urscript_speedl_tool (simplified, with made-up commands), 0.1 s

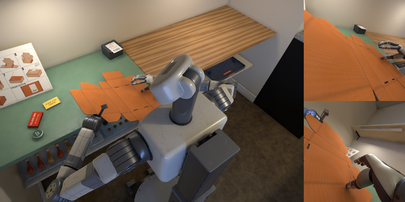R -53 975 916, -78 62 -1, -62 -78 -2, 79, tips 15 10 127, 21 102 125, 4 106 126, -13 107 122, -28 104 102. L -184 981 734, 66 64 39, 54 -4 -84, 96, tips 15 12 123, 21 -105 124, 4 -106 125, -13 -107 122, -28 -104 102. Base. Camera 1873, 2 77 64, 100 -3 0

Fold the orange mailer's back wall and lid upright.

right: speedl(in_tool([0.003, 0.013, 0.006, 0.27, 0.14, -0.09]), a=5)
right: rq_move(0)
right: set_thumb([0.000, 0.000, 0.000])
right: set_index([0.000, 0.000, 0.000])
right: set_middle([0.000, 0.000, 0.000])
right: set_ring([0.000, 0.000, 0.000])
right: set_little([0.000, 0.000, 0.000])
left: speedl(in_tool([-0.006, 0.117, -0.051, -0.22, 0.66, 0.05]), a=5)
left: rq_move(0)
left: set_thumb([0.000, 0.000, 0.000])
left: set_index([0.000, 0.000, 0.000])
left: set_middle([0.000, 0.000, 0.000])
left: set_ring([0.000, 0.000, 0.000])
left: set_little([0.000, 0.000, 0.000])
set_base([0.000, 0.000, 0.00])
